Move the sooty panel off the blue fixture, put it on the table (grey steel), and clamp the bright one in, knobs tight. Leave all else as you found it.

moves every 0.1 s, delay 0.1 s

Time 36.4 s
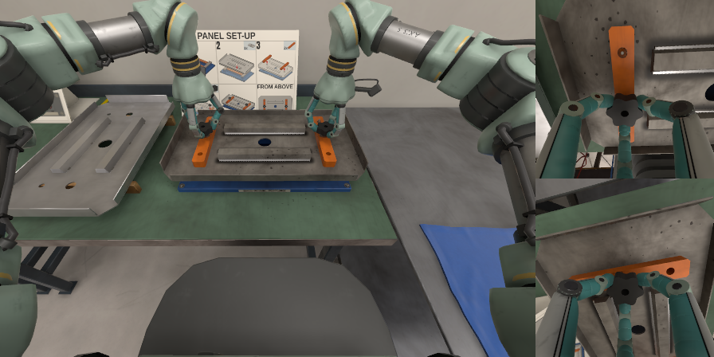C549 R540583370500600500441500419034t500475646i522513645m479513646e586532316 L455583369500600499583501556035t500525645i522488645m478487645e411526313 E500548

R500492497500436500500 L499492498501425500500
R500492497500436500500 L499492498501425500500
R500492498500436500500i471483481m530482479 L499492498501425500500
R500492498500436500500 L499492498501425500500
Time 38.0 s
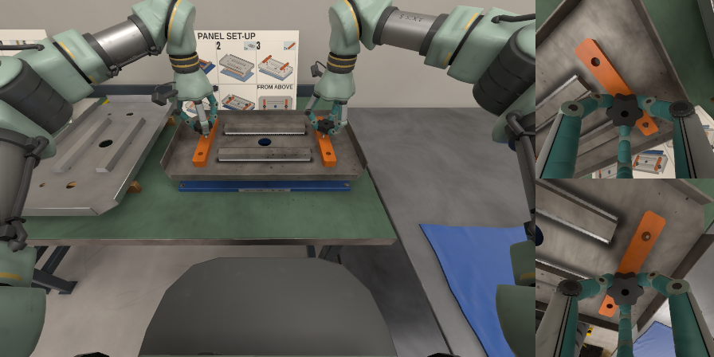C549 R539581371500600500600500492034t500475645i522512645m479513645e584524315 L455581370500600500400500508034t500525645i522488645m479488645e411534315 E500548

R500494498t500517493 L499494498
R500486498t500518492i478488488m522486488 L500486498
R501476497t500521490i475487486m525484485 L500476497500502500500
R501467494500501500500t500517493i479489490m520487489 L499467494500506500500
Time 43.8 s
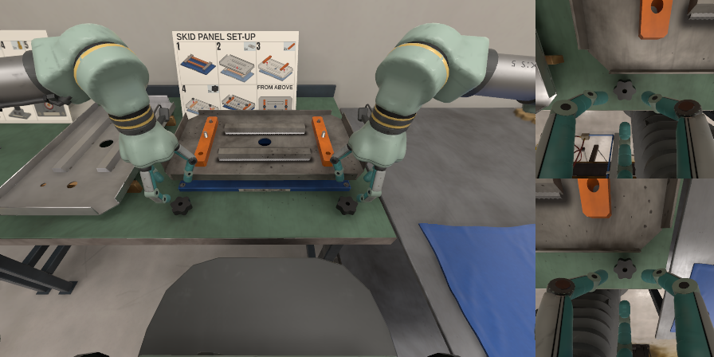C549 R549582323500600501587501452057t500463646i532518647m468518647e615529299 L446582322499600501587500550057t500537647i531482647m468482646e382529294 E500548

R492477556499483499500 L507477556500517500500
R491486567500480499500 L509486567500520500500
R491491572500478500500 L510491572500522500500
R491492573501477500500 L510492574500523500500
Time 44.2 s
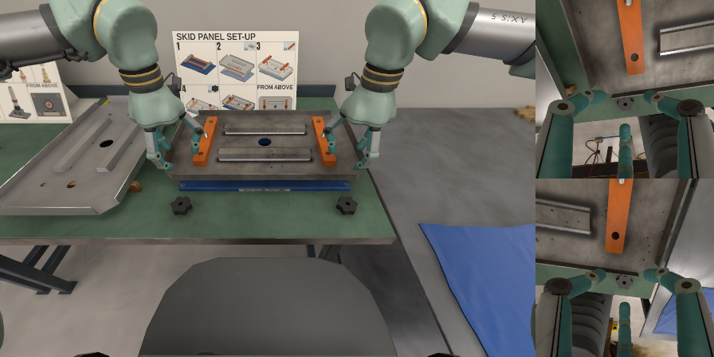C549 R546575340500600499595500468061t500461646i534519647m466519647e607521302 L448575339500600500594500534061t500539647i534481647m466481646e389522299 E500548

R491493573501477500500 L510493573501523500500
R492496570501478500500 L509495570501522500500
R493505558501482500500 L507505558502518500500
R495517543502486500500 L505517543502514500500
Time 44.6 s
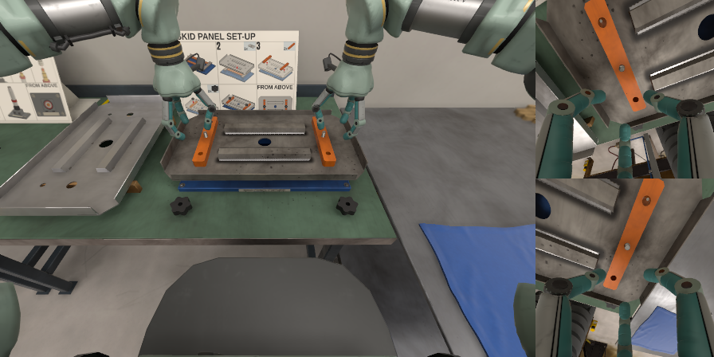C549 R543573360500600499599500488061t500461646i534519647m466519647e593519310 L451573359500600499599500513062t500539647i534481647m466481646e403519307 E500548

R497529525 L503529525
R499537511 L501537511
R499537503 L501537503
R500532500 L500532500
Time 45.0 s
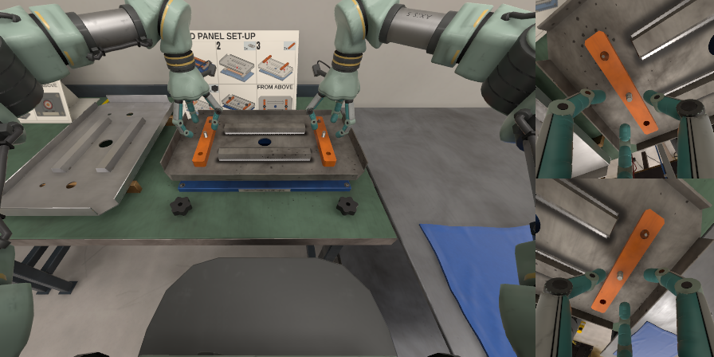C549 R542582371500600500600500501061t500461646i534519647m466519647e585523315 L452582370500600500600500501062t500539647i534481647m466481646e411524312 E500548

R500524499 L500524499
R500517499500500500500 L500517498500500500500
R500510499 L500510498
hold
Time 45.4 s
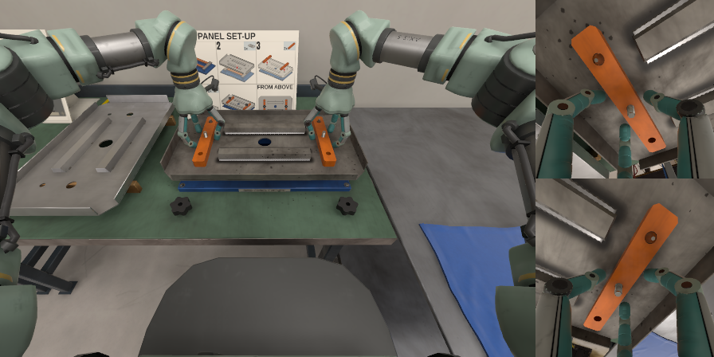C549 R542589371500600500600500501061t500461646i534519647m466519647e587529316 L452589370500600501600500501062t500539647i534481647m466481646e409529314 E500548

hold
Rt500504500i496498500m504498500 Lt500495500i496502500m503501500
R500499498t500512500i490494500m511494500 Lt500488500i490506500m510505500
Ri490494500 Lt500488500i490506500
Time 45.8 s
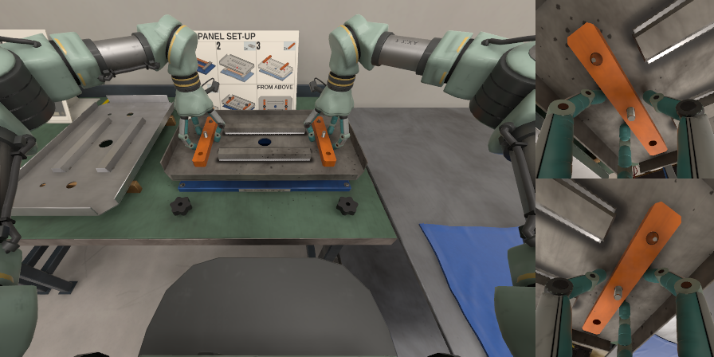C549 R542591371500600500600500501060t500462646i533519647m467519647e587530316 L452591370500600500600500501061t500538647i533481647m466481646e409530314 E500548

Rt500512500i490494500m511494500 Lt500487500i489506500m510506500
Rt500502499i498499499m503498499 Lt500498499m507504500
Rt500512495i487492494m513491493 Lt500489495i488508494m511507495
Rt500523489i475484485m524484484 Lt500478489i478515486m522515487
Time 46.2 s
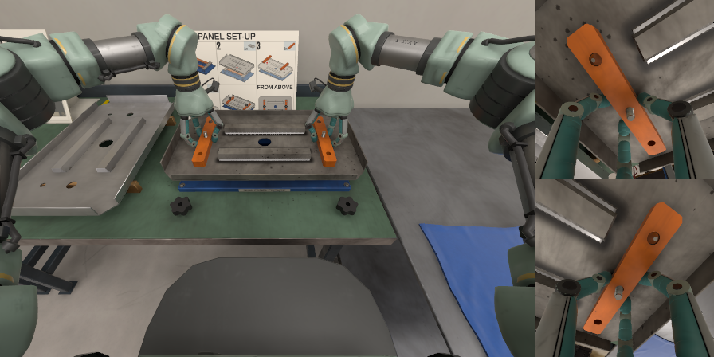C549 R542591371500600500600500501041t500470647i524515647m477515647e587530316 L452591370500600500600500501040t500530648i523485647m477485647e409530314 E500548

Rt500529486i471481481m529481480 Lt500469484i472519479m528519480
Rt500529485i479482485m521482485 Li478519484m522518484
Rt500532484i488481490m512481491 Lt500467483i486519489m514519489
Rt500530486i493481493m506480494 Lt500469485i494520493m507519493
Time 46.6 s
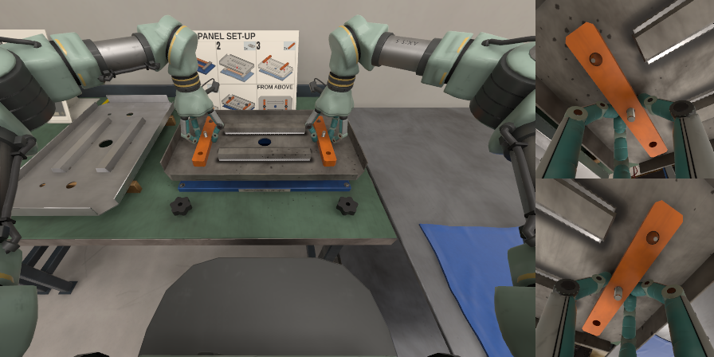C549 R542591371500600500600500501023t500471646i507513640m493513639e587530316 L452591370500600500600500501023t500529646i507487640m492487640e409530314 E500548

Rt500530485i494480492m505479493 Li494521493m506520493
hold
Ri495479491m504478492 Li496522492m505521492
Ri496478492m503478493
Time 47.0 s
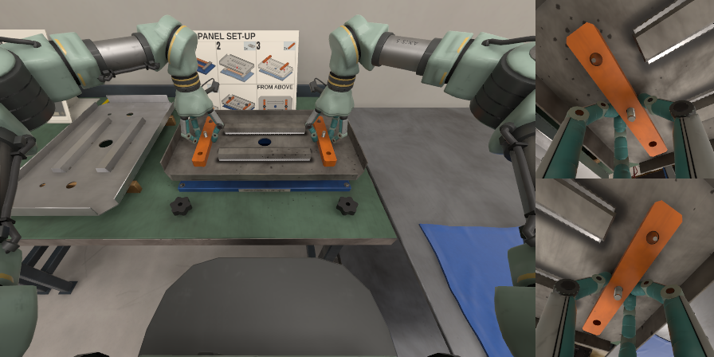C549 R542591371500600500600500501022t500471646i507512641m494512641e587530316 L452591370500600500600500501023t500529647i507487641m492487641e409530314 E500548

Rt500531484i497478492m502477493 Lt500468484i498523492m503522492
Ri498478492m501477493
R500495499i499478493m500477494 L500495499i499524493m501522493
R500489498i500477493m499477494 L500489499t500467483i500524493m501523493
R500480498i501477493m498477494 L500480499i501524493m500523493
R500470498 L500470498i502524494m499523494
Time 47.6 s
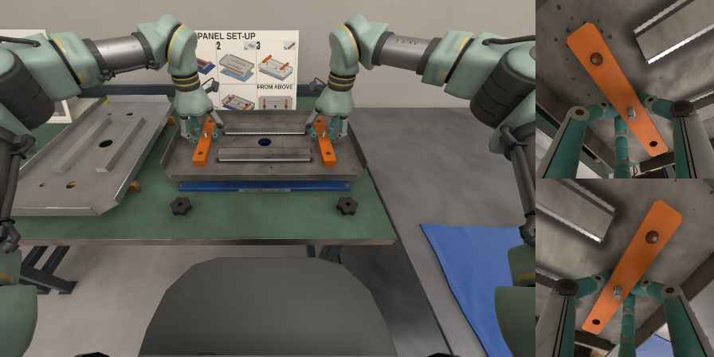C549 R542591371500600500600500501022t500470647i508511641m493511641e587529316 L452591370500600500600500501022t500530647i507488641m492488641e409530313 E500548

R499461496500501500500t500533483i502477494m497477494 L501462496500501500500i503524494m498524494
R499456493500503500500 L502456493500503500500
R496460482500511500500 L504460483500511500500
R493471466500523500500 L507470468500523500500
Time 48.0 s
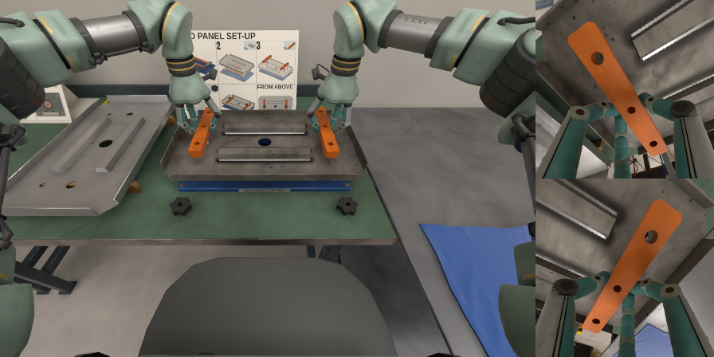C549 R542581370500600500600500500022t500469647i508511642m493511641e586523314 L452581370500600500600500500022t500530647i507489641m492489642e410524312 E500548

R490483450500534500500e522497489 L511483453500534500500
R488492438500542500500 L513492442500542500500
R487497433500545500500 L514498437500545500500
R487500431500547500500 L514500436500547500500
